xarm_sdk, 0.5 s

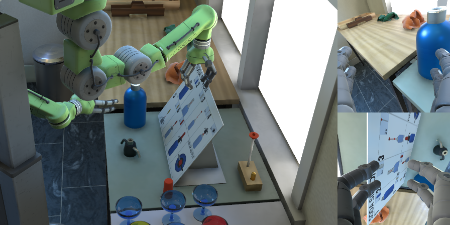R 525 -302 1049, -1 1 -100, -82 58 1, 44, tips 18 -30 147, 18 30 147, -18 30 146, -18 -31 146. L 403 66 893, 97 13 -21, 8 -97 -25, 126, tips 18 74 147, 18 -74 147, -18 -74 147, -18 74 147. Base. Camera -780 -1073 1997, 67 46 -58, 59 -80 5
right.set_servo_cartesian([524.8, -302.5, 1049.1, 179.4, 0.2, -125.3])
right.set_gripper_position(294)
right.move_thumb(18.2, -29.8, 146.7)
right.move_index(18.4, 29.9, 146.7)
right.move_middle(-18.4, 30.5, 146.4)
right.move_ring(-18.4, -30.9, 146.3)
left.set_servo_cartesian([403.3, 65.9, 893.3, -129.8, -71.2, -43.9])
left.set_gripper_position(850)
left.move_thumb(18.4, 74.0, 146.6)
left.move_index(18.4, -74.1, 146.5)
left.move_middle(-18.4, -74.1, 146.5)
left.move_ring(-18.4, 74.1, 146.5)
base.move(0.0, 0.0, 0.0)

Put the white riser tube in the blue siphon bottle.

right.set_servo_cartesian([530.3, -428.7, 1048.7, 179.8, -0.2, -119.2])
right.move_thumb(18.2, -30.4, 146.6)
right.move_index(18.4, 30.0, 146.6)
right.move_middle(-18.4, 31.1, 146.4)
right.move_ring(-18.4, -30.6, 146.2)
left.set_servo_cartesian([416.0, 60.1, 855.7, -77.8, -67.5, -103.4])
base.move(0.0, -0.1, 0.0)
